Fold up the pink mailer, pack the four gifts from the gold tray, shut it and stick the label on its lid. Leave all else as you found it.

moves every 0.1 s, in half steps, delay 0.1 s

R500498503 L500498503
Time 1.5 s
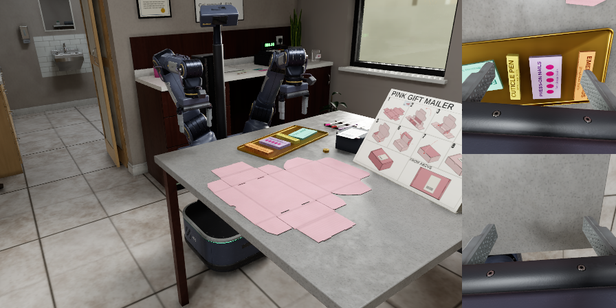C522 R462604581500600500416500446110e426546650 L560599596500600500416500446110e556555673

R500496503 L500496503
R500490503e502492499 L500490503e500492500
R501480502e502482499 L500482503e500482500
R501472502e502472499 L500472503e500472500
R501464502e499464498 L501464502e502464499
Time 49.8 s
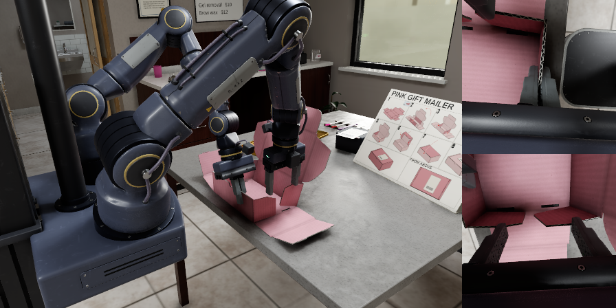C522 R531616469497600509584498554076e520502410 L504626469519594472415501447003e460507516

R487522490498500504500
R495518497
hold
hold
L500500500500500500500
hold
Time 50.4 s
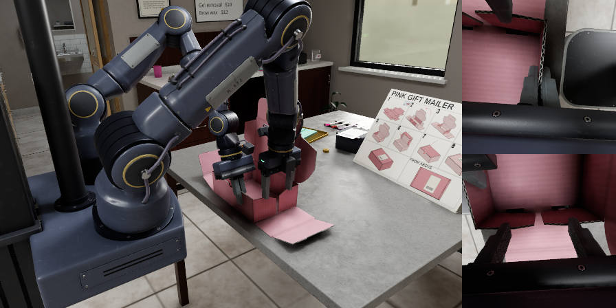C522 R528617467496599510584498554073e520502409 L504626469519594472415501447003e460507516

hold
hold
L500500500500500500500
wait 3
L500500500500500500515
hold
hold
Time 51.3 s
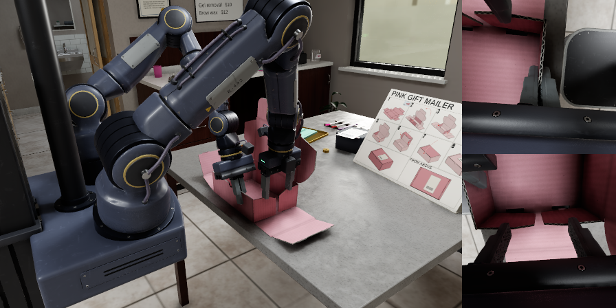C522 R528617467496599510584498554073e520502409 L504626469519594471415502448005e460507517

R497518497
L496488498498498501500
L494448500500496503500
L495408504500494503540
L493392511500492503540
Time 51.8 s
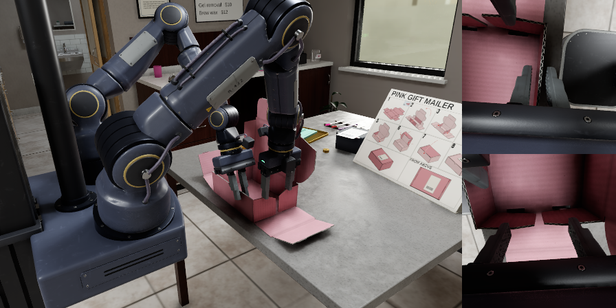C522 R528617467495599510584499554073e520502409 L504619469519594472416501446024e457504517

L489400525498484504539
L482434541498466510500
L480468554497450515500
L476486562497442515500
L474492569497440515500
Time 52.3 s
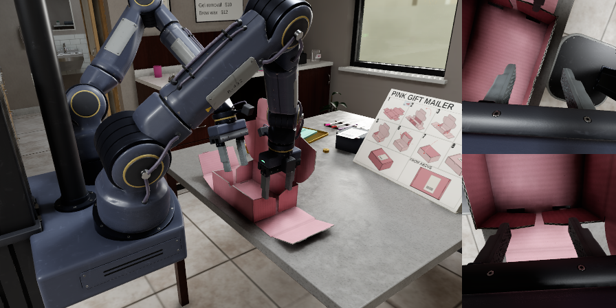C522 R528617467495599510584499554073e520502409 L500601479519595475434494425061e441492520

L471494571497440515500
L473492567499442517500
L473492567499442517500
L473492567497442515500
L472494569497442515500
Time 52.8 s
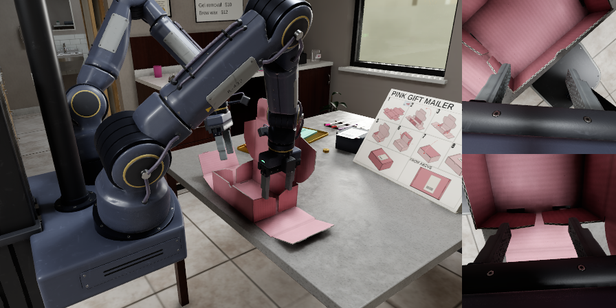C522 R528617467495599510584499554073e520502409 L493600496516597483482486403070e432486519

L472492569499442517500
L472492566499442517500
L472492569497442515500
L469494571496444517500
L463496574493454516500
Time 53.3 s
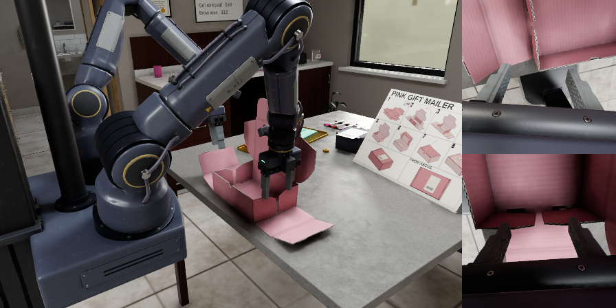C522 R528617467495599510584499554073e520502409 L486598514510599487535484408070e426484518

L452502588481476518500
L441506600470498517500
L434508608465508517500
L435512605463510515500
L441530592465510514500
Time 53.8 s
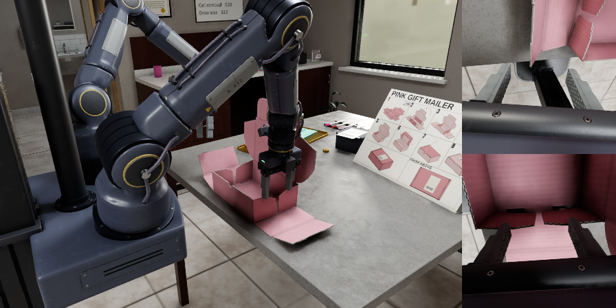C522 R528617467495599510584499554073e520502409 L472599539497594467550473418070e422490529

L453552571465508511500
L477574532474504504500
L497588500483502496500
L510596481489500493500
L513588478492500494500
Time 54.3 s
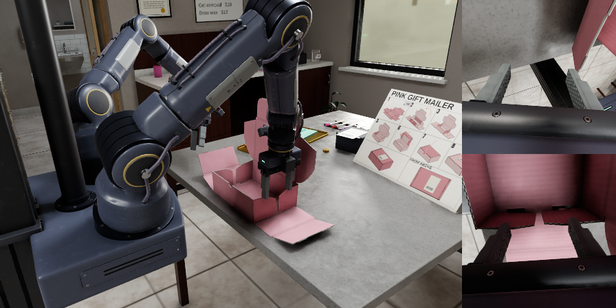C522 R528617467495599509584499554073e520502409 L465616550491583445547455424070e426511546

L508554485
hold
hold
hold
L500498497500500500500
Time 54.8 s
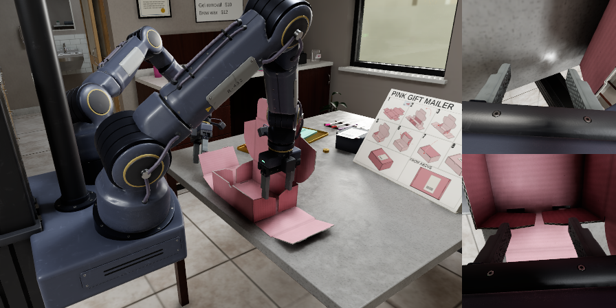C522 R528617467495599509584499554073e520502409 L466625548493582443546452425070e428519550

L504498492499500498500
L518496469493500495500
L533490446485500492500
L541474434477500485500
L539464435473500484500
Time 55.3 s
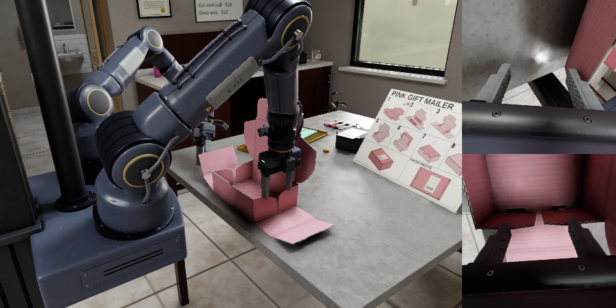C522 R528617467495599509584499554073e520502409 L471624541496578437544445429070e429520550

L538476436476500484500
L538500436478500487500
L536512438480500488500
L536510441482500491500
L530494449490500495500
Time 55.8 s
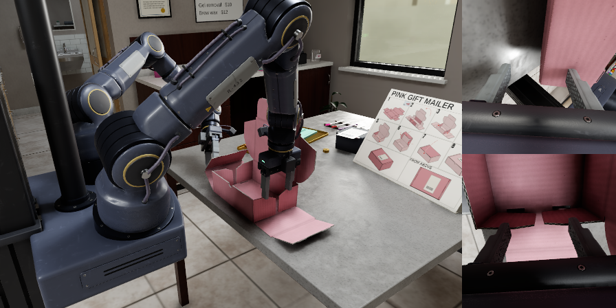C522 R528617467495599509584499554073e520502409 L481621525505563423535426442070e429524551

L527478454499500498494
L531474450510500505500
L535478442519500510486e531454466
L533488443527500516500e542452457
L523498457532500520490
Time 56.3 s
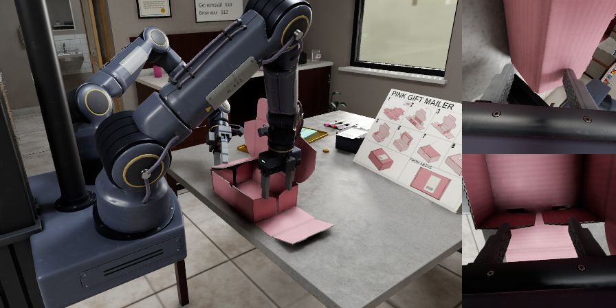C522 R528617467495599510584499554073e520502409 L489617512503568426537431438057e434520548

L513508476534500521500
L505514490534500521495
L502520496534500521500
L502526496532500520494
L499532498531500518500
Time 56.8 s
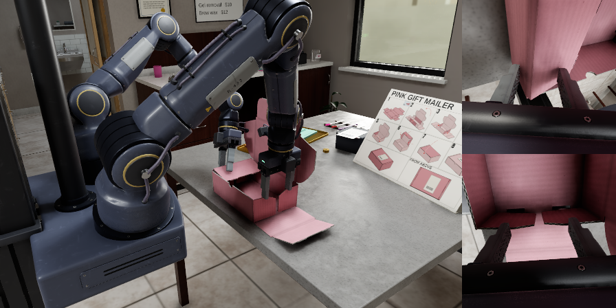C522 R528617467495599509584499554073e520502409 L491619508488586450548461422044e446510534

L500538497531500518494
L497540500531500518500
L499542498530500517496
L497544500524500513500
L497538500519500513494
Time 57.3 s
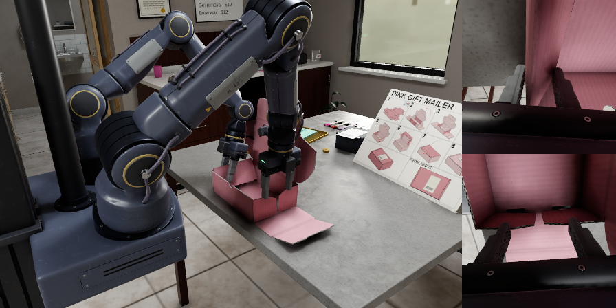C522 R528617467495599510584499554073e520502409 L491627509474593475552492415035e459509520

L496524501
L496512501501500502490
L492506506499500498490
L494502505499500498490
L492498506
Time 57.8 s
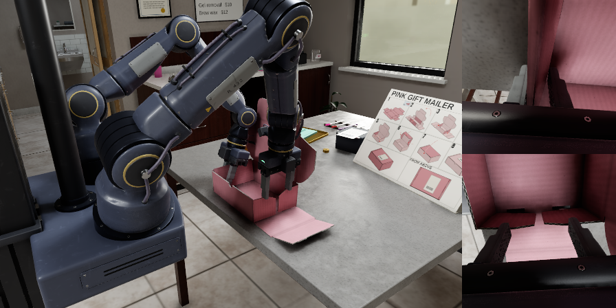C522 R528617467495599510584499554073e520502409 L490631510470593481552500415022e464512516

L491496508
L491496508
L491500508
L494510505
L494520505
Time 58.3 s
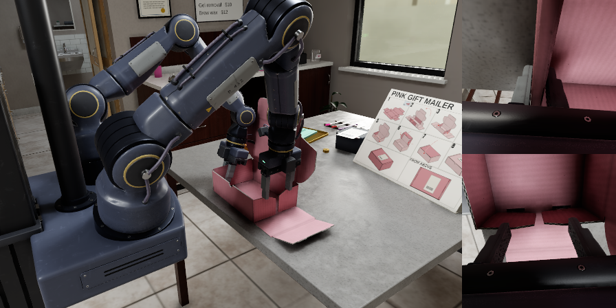C522 R528617467495599510584499554073e520502409 L490631511470594481552499415016e463511516

L495522504
L495522504
L494520502500500503493
hold
hold
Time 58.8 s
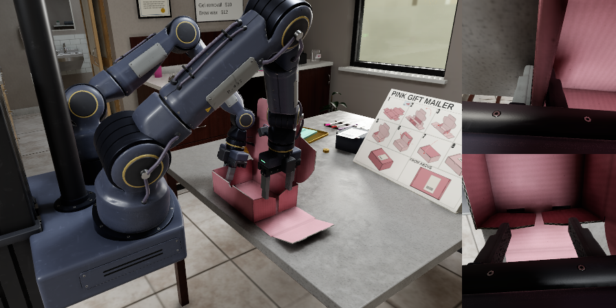C522 R528617467495599510584499554073e520502409 L490633511471594483552500415014e464512516

hold
hold
hold
hold
L495518497
L495522497
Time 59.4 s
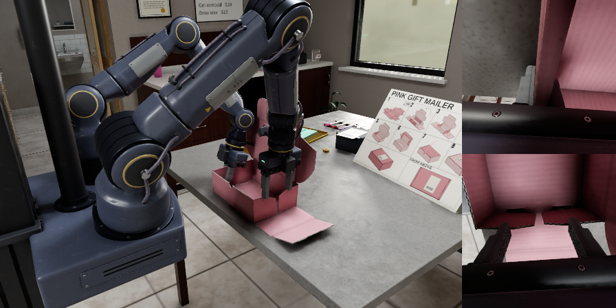C522 R528617467495599510584499554073e520502409 L490633512472594483552501414009e464512516

L495524497
L495524497
hold
L493520495
L493510495
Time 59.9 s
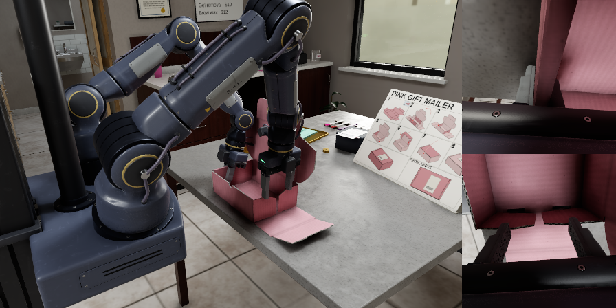C522 R528617467495599510584499554073e520502409 L490634512472595484552501414009e464513516

L493502495
L493500495
hold
hold
R499498498500500500500
hold
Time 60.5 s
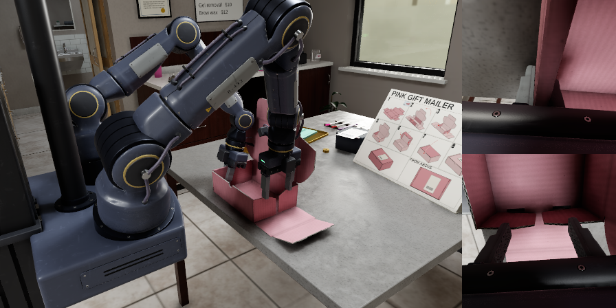C522 R528617467495599510584499554073e520502409 L490634512472595484552500414009e464512516

hold
R497502500
hold
R499498498
hold
